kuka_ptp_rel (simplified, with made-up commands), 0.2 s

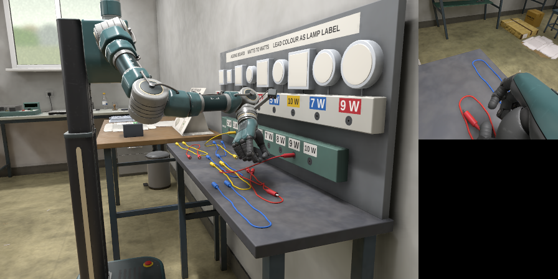R joints 20 50 -28 92 13 -112 158, 460 -486 864, 34 -35 -87, -73 -68 -1, 10, tips 17 29 106, 18 65 108, 6 43 74, -10 40 66, -21 39 60. Torso joints 752. Base. Camera 124 -1269 1085, 22 96 -18, 97 -23 -3

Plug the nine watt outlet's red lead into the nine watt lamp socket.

PTP_REL {A1 2.00, A2 -4.58, A3 0.33, A4 -8.91, A5 -1.88, A6 0.56, A7 3.59}
GRIP(10.2)
